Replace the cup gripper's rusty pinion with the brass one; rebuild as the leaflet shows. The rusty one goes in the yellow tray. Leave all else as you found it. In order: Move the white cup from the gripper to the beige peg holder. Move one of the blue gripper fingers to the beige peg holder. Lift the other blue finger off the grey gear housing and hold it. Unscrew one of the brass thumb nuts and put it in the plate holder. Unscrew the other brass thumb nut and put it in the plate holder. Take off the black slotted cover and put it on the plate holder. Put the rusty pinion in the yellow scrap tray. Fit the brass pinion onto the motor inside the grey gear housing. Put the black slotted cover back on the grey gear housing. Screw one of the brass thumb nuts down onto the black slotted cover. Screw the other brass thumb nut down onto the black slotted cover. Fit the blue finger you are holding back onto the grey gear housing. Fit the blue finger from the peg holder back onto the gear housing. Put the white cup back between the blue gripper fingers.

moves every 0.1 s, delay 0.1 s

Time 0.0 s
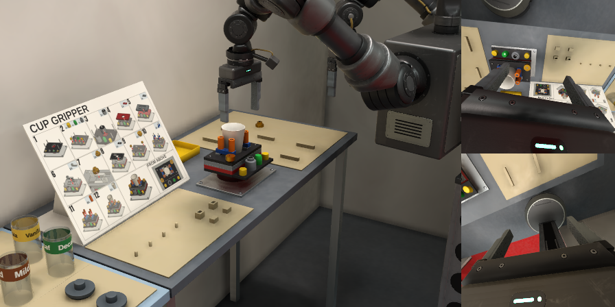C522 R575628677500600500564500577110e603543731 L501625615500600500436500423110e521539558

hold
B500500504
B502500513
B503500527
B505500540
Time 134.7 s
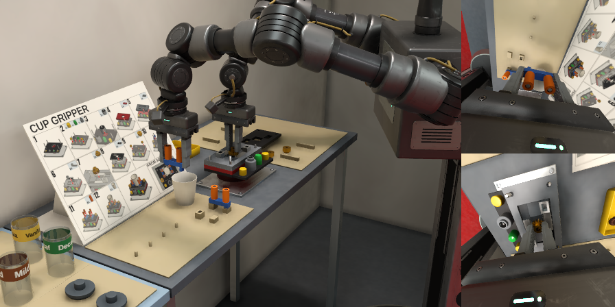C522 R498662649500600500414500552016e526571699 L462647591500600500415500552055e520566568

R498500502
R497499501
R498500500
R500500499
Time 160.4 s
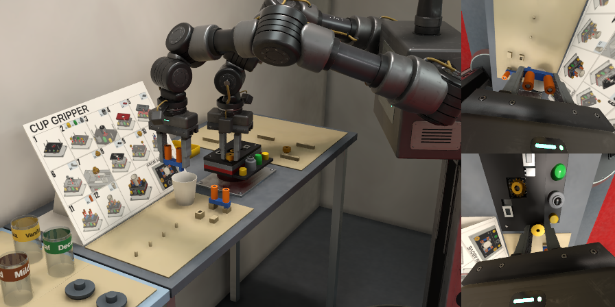C522 R495660630500600500591500458025e528574680 L462647591500600500415500552055e520566568

R501501500500560500500e501497500
R501501500500560500500e500500500
R501501500500559500500e499502501
R501501500500559500500e500500500
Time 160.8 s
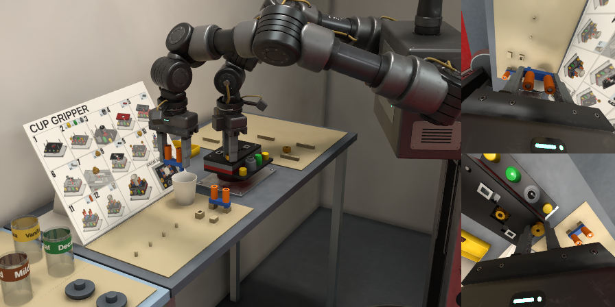C522 R495660630500600500532500405025e528574680 L462647591500600500415500552055e520566568

R501501500500559500500e500500500
R501501500500559500500e500500500
R501501500500559500500e500500499
R501501500500559500500e499502499
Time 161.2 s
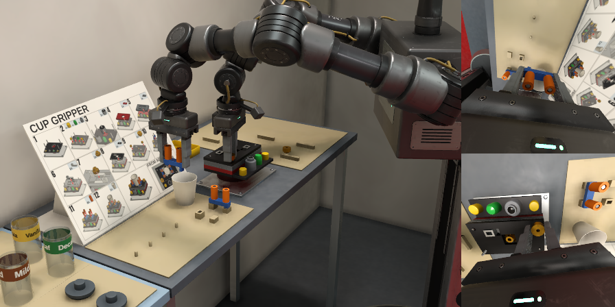C522 R495660630500600500454500411025e528574680 L462647591500600500415500552055e520566568

R501501500500559500500e499502499
R501501499500559500500e500500499
R501501499500559500500e500501499
R501501499500559500500e500501499
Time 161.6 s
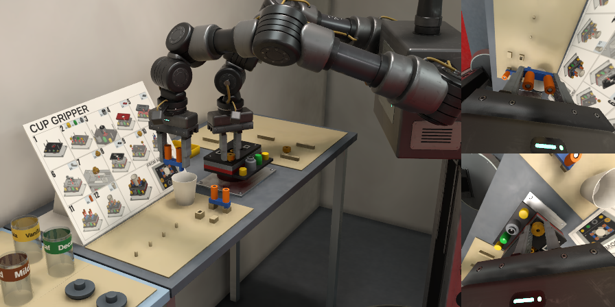C522 R495660630500600500404500473025e528574680 L462647591500600500415500552055e520566568

R501501499500559500500e500500499
R501501499500559500500e500500499
R500501499500559500500e500501500
R500501499500559500500e500501499
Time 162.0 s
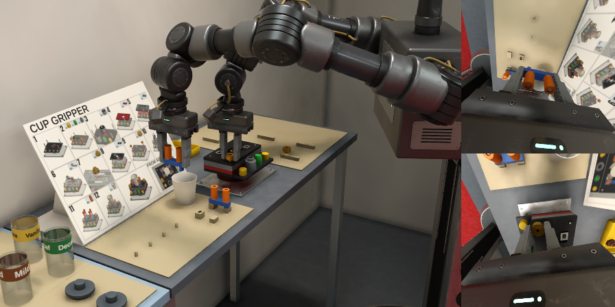C522 R495660630500600500414500551025e528574680 L462647591500600500415500552055e520566568

R500501499500557500500
R500501499500548500500e498507502
R500501500500535500500
R500501500500519500500
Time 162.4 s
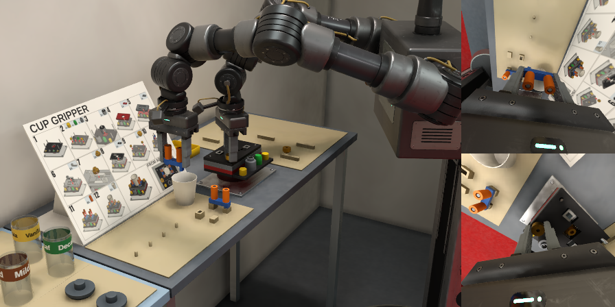C522 R495661630500600500472500596025e527576680 L462647591500600500415500552055e520566568

R500501500500508500500
hold
hold
R500501500500488500510
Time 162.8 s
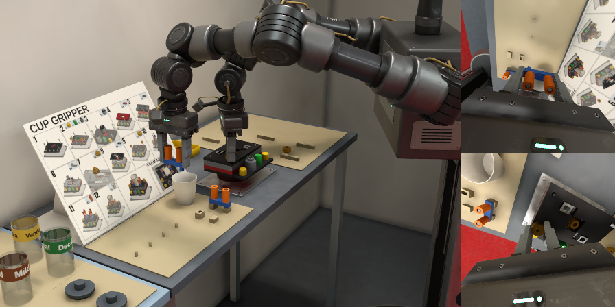C522 R495661630500600500489500599025e527577680 L462647591500600500415500552055e520566568

R500501500500475500508
R500501500500459500500
R500499500500448500500e505486496
R500499500500442500500
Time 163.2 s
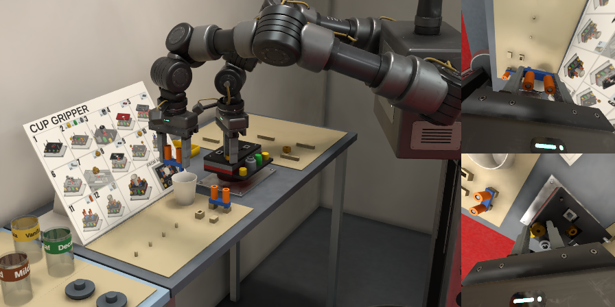C522 R495661630500600500460500592033e528575680 L462647591500600500415500552055e520566568

R501499500500440500500
R500500500500440500500e506485495
R500500500500440500500
R500500500500440500500
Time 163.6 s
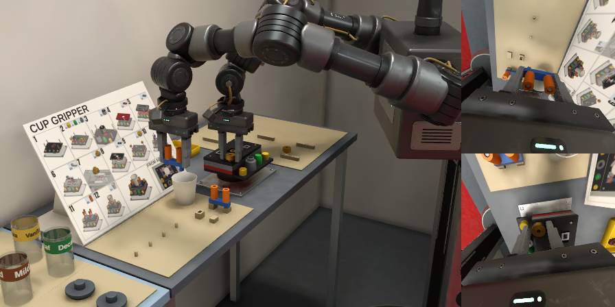C522 R495661630500600500406500535033e530569678 L462647591500600500415500552055e520566568

R501499500500441500500e502496498
R500499500500440500500e499502501
R499500501500441500500e499502502
R500500501500441500500e500500500
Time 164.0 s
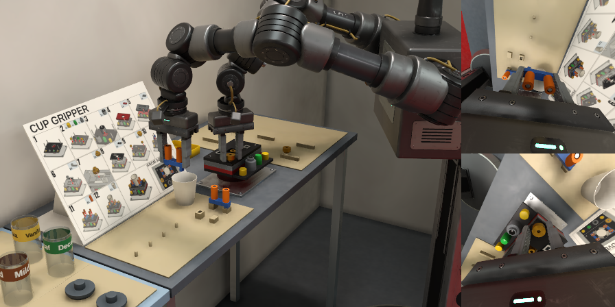C522 R495661630500600500416500445033e531567677 L462647591500600500415500552055e520566568

R501500500500440500500e500500500
R501499499500439500500e500500500
R500500500500440500500e500500500
R500500500500441500500e501499500
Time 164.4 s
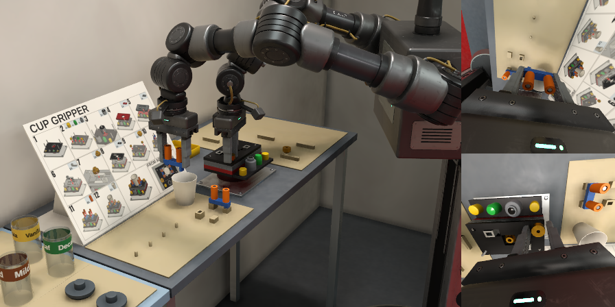C522 R495661630500600500484500401033e531567677 L462647591500600500415500552055e520566568

R500500500500441500500e501499500
R500500500500441500500e500500501
R500499500500441500500e500499501
R500500500500440500500e500499501
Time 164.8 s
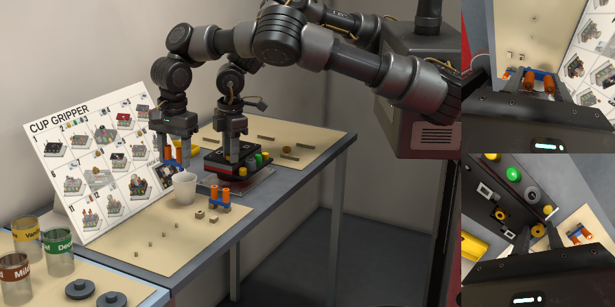C522 R495661630500600500552500414033e531567677 L462647591500600500415500552055e520566568

R500500500500439500500e500500501
R500500500500440500500e500500501
R500499500500441500500e501499500
R500499500500440500500e500500501
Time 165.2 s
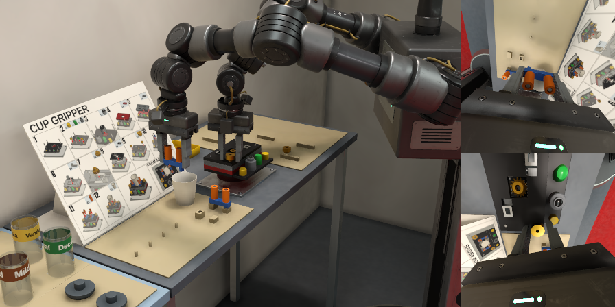C522 R495661630500600500598500480033e531567677 L462647591500600500415500552055e520566568

R501500500500440500500e500500501
R500500500500440500500e499501501
R500500500500442500500
R500500500500451500500
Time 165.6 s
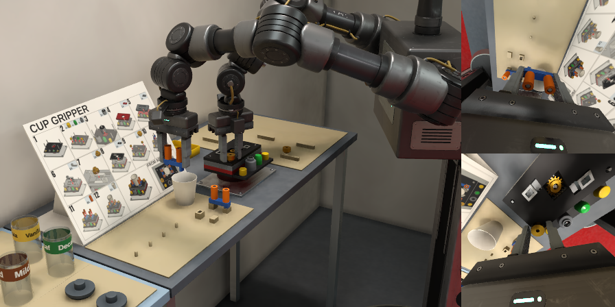C522 R495661630500600500581500558033e531566677 L462647591500600500415500552055e520566568

R501500500500465500482
R501500500500491499500
R500499501500516500500
R500499500500539500500
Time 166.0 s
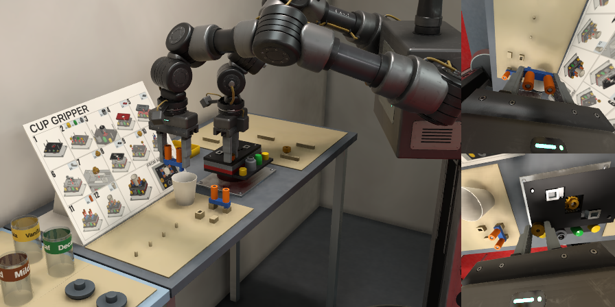C522 R496661630500600500545500589025e532564676 L462647591500600500415500552055e520566568

R500500500500553500500
R500500501500559500500
R500500501500560500500
R500500501500559500500
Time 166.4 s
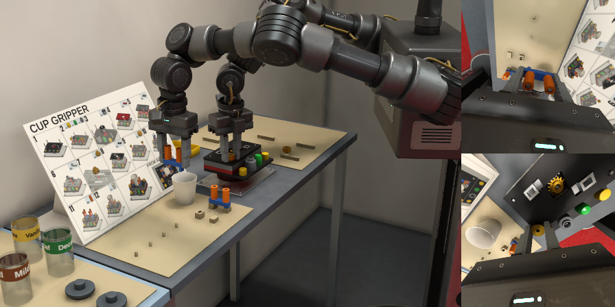C522 R495661630500600500590500544024e530569678 L462647591500600500415500552055e520566568

R500500501500560500500
R501500501500560500500
R501500501500560500500e498506502
R501500501500560500500e500500500
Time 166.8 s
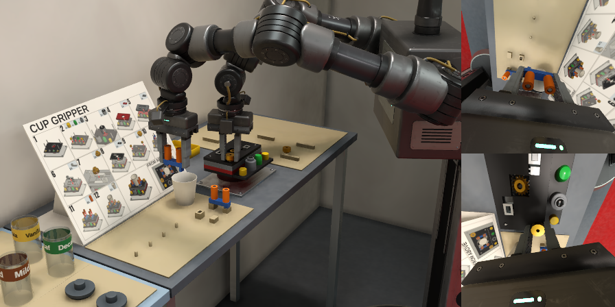C522 R495661630500600500594500465024e528574680 L462647590500600500415500552055e520566568

R501500501500560500500e501497499
R501500501500560500500
R502500501500559500500e500500500
R502500500500560500500e501498499
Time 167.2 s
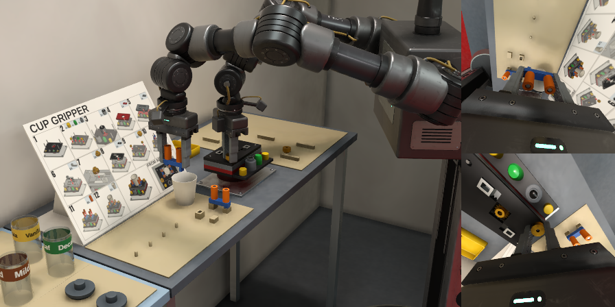C522 R495661630500600500538500407024e528575680 L462647590500600500415500552055e520566568

R502500500500560500500e501497499
R502500500500560500500e500500500
R502500500500560500500e500500500
R502500499500560500500e501498500
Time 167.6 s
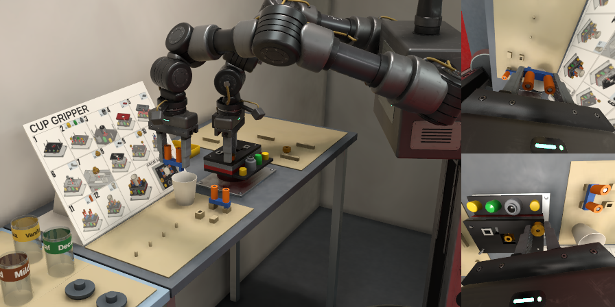C522 R495661630500600500458500409024e528574680 L462647591500600500415500552055e520566568

R502500499500560500500
R501500499500560500500e500501500
R501500499499560500500e500499500
R501500499500559500500e501497500
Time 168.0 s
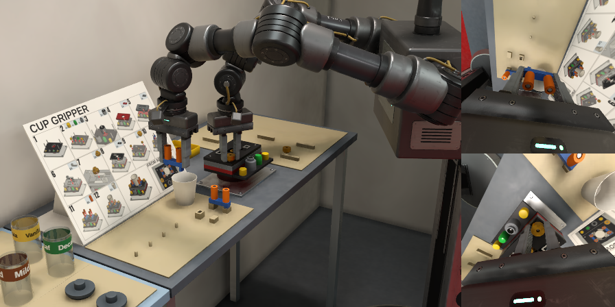C522 R495661630500600501405500470024e528575680 L462647591500600500415500552055e520566568

R501500499500559500500e500500500
R501500499500560500500e500500501
R500500499500560500500e500501501
R500500499500560500500e500500501
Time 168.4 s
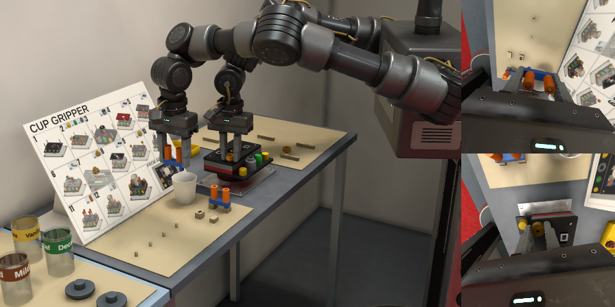C522 R495661630500600500413500549024e528574680 L462647591500600500415500552055e520566568

R500500499500558500500
R500500499500549500500
R500499499500536500500
R499499500500520500500
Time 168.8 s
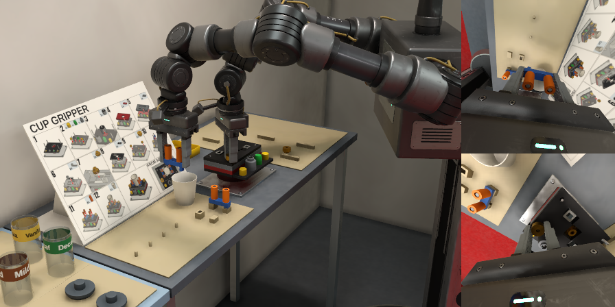C522 R496661630500600500472500596024e527576680 L462647591500600500415500552055e520566568

hold
hold
hold
R499499500500488501510
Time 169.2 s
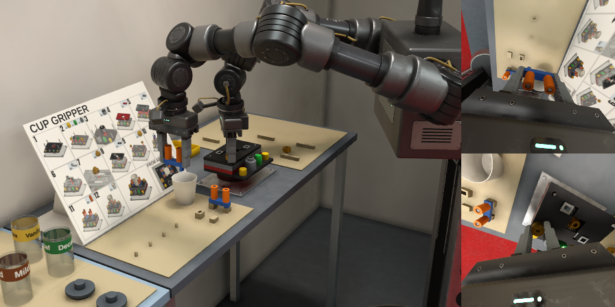C522 R496661630501600500489500599024e527578681 L462647591500600500415500552055e520566568

R499499500500475501509e503491498
R499499500500459500500
R500500500500448500500
R500500500500442500500
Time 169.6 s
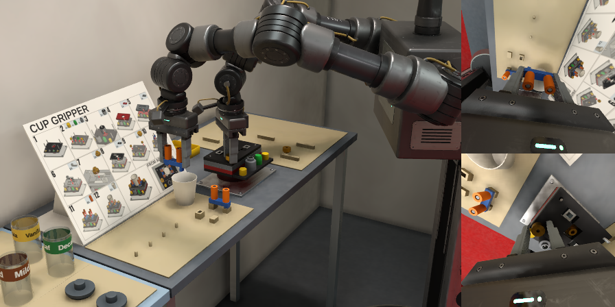C522 R495661630500600500460500592034e528575680 L462647591500600500415500552055e520566568

R501500500500440500500e506484495
R500499500500440500500
R501499500500440500500
R501500500500441500500
